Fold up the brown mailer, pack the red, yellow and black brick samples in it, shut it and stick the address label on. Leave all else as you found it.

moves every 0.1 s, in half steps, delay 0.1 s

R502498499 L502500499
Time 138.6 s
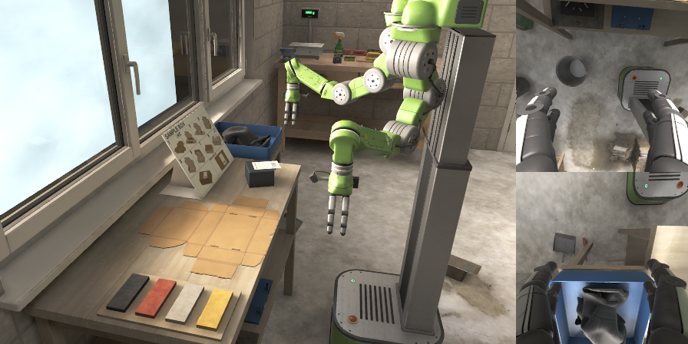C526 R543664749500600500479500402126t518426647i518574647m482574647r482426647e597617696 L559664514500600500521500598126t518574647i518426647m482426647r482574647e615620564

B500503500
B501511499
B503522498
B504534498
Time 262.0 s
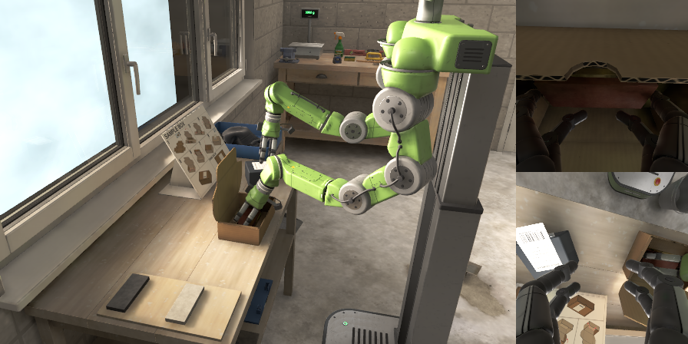C526 R508662624484599496501496400069t519457647i518542646m482543647r482457647e587624600 L486699570452587514472500404126t518575644i518410636m482470645r482530645e573642509

Lt500513491m500466494r500533494
Lt500512492m500478493r500522493
Lt500506496
Lt500499501i500498498r500505497
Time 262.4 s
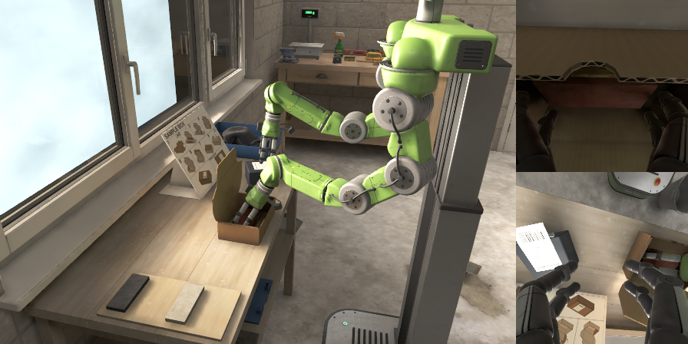C526 R508662624484599496501496400069t519457647i518542646m482543647r482457647e587624600 L486699570452587514472500404126t518588638i518399630m482421643r482579644e573642509

Lt500495503
Lt500495503
hold
Li500498498
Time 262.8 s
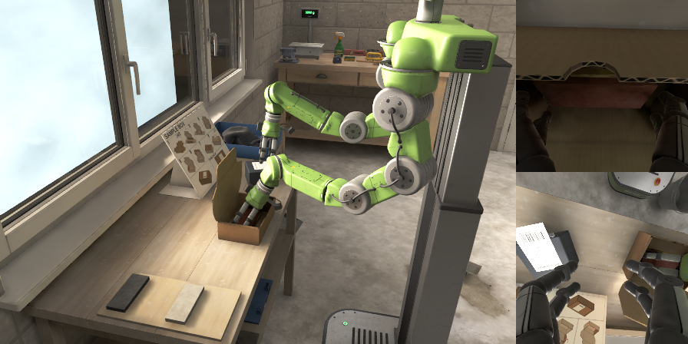C526 R508662624484599496501496400069t519457647i518542646m482543647r482457647e587624600 L486699570452587514472500404126t518586639i518399630m482417641r482583641e573642509

Li500497497
hold
hold
Li500497497
hold
hold
Li500496496
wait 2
L501492498i500498498
L503462497500500494500i500498499
L503430488498500487500t500504497m500495497r500504497
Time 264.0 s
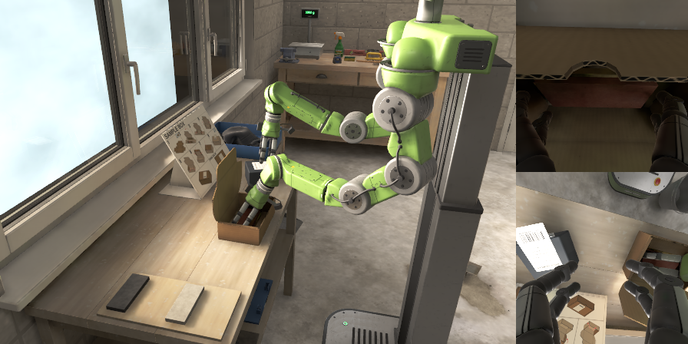C526 R508662624484599496501496400069t519457647i518542646m482543647r482457647e587624600 L486699570452587514472500404126t518584641i518399630m482417641r482584641e573642509

L494420469493500479500
L486430448491500474500m500496497
L475458420493500481500r500502499
L469482398498500491500
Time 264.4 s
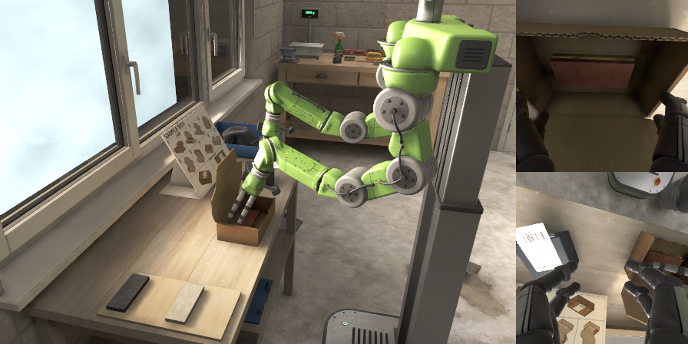C526 R508662624484599496501496400069t519457647i518542646m482543647r482457647e587624600 L486685564463592510472500404126t518587638i518397628m482412638r482587638e569636510

L468496387
L468496387
L469498389
L467498391
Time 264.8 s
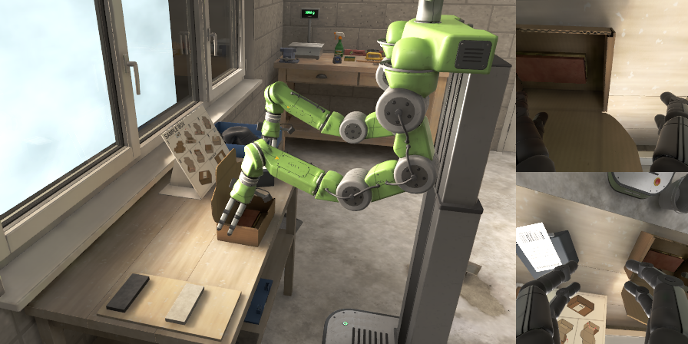C526 R508662624484599496501496400069t519457647i518542646m482543647r482457647e587624600 L479682542467594511472501404126t518588638i518397629m482412638r482588638e569636504

L462498391
L457498394
L452496399i500502501
L444492405i500504502
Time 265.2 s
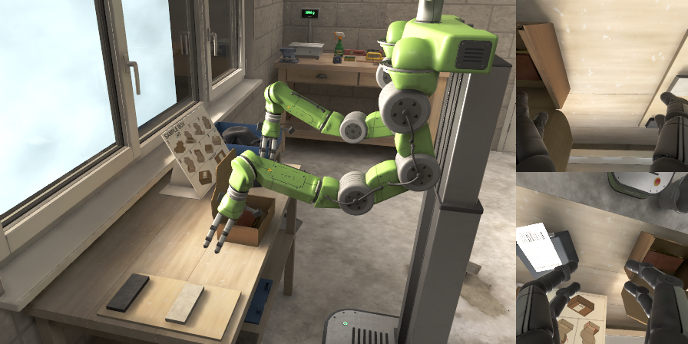C526 R508662624484599496501496400069t519457647i518542646m482543647r482457647e587624600 L470682519467594511472501404126t518588638i518397629m482412638r482588638e566636499

L434478417500498508500i500505503
L427466427502498515500i500505503
L423458436503498518500i500504502
L417452441505498520500i500505503
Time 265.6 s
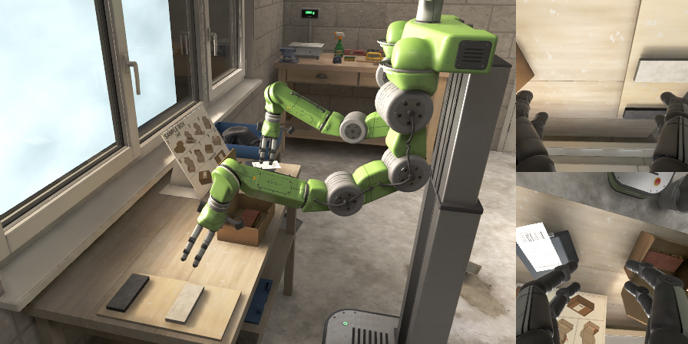C526 R508662624484599496501496400069t519457647i518542646m482543647r482457647e587624600 L459680502464593511472501404126t518588638i518402631m482412638r482588638e556633494

L416450445504498522500i500505503
L415450447504498522500i500505503
L415450447505498520500i500505503
L414448444505498520500i500504503
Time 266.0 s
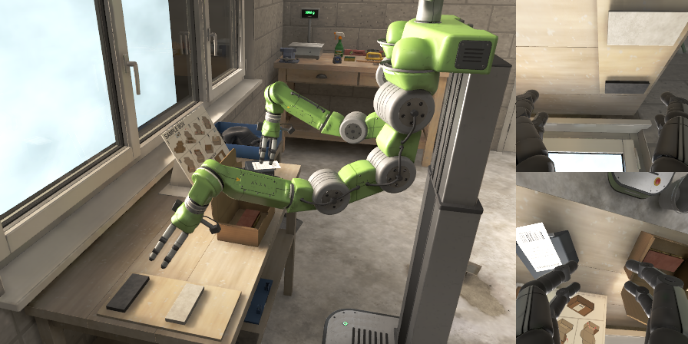C526 R508662623484599496501496400069t519457647i518542646m482543647r482457647e587624600 L438669488451586514473501404126t518588638i518408635m482412638r482588638e545629489

L414448444505498520500
L421452450505498520500i500501501
L452468470502498513500
L484486491
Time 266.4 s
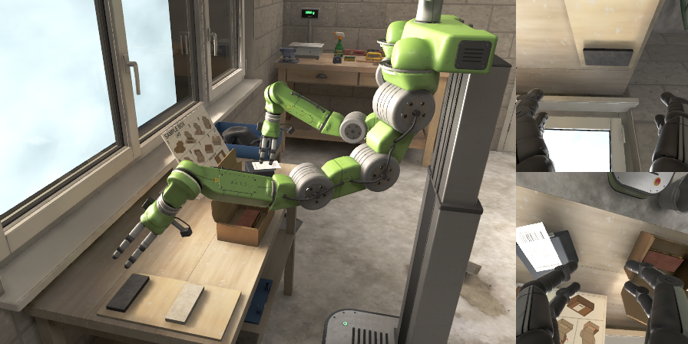C526 R508662623484599496501496400069t519457647i518542646m482543647r482457647e587624600 L420659476440578517474501404126t518588638i518412638m482412638r482588638e532621482

hold
hold
hold
hold
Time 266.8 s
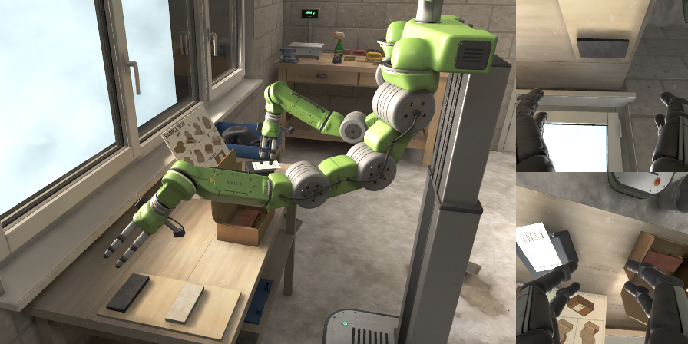C526 R508662623484599496501496400069t519457647i518542646m482543647r482457647e587624600 L417657475438577517474501403126t518588638i518412638m482412638r482588638e531620482

R502502501 L502502501
R502514501e496518501 L502512501
R502528501e496534501 L502526501
R502542501e496546501 L504540501e498548501
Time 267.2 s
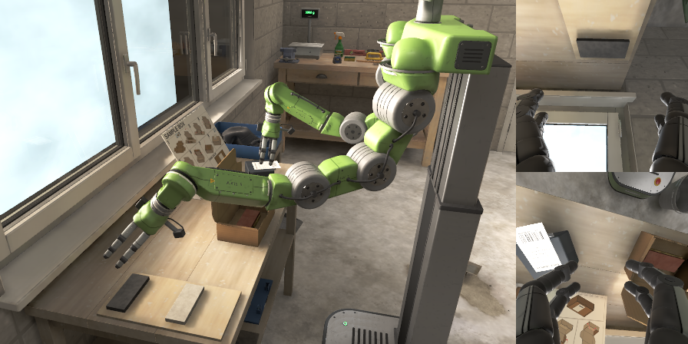C526 R508663623484599496501496400069t519457647i518542646m482543647r482457647e587625600 L417658475438577517474500403126t518588638i518412638m482412638r482588638e531621482

R502550501e496552501 L502548501e500556500
R502560501e498558499 L502560501e500558500
R502560501e498556499 L502560501e500552500
R502552501e498550499 L502552501e499548502
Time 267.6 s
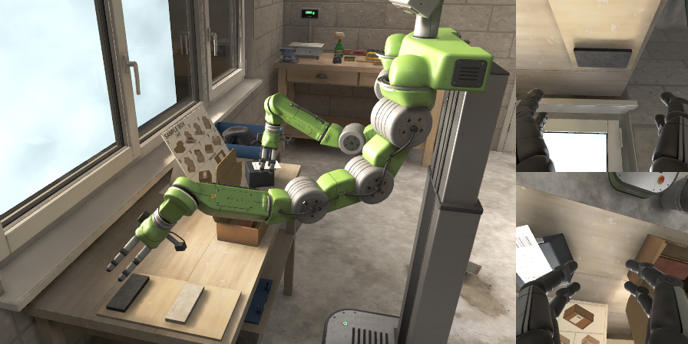C526 R508673623484599496501496400069t519457647i518542646m482543647r482457647e587636600 L417668475438577517474500403126t518588638i518412638m482412638r482588638e531632482

R502546501e498546501 L504546501e499546502
R502542501e498544501 L502540501e498544501
R502542501e498544501 L502540501e498544501
R502538501e496542501 L502536501e498542501
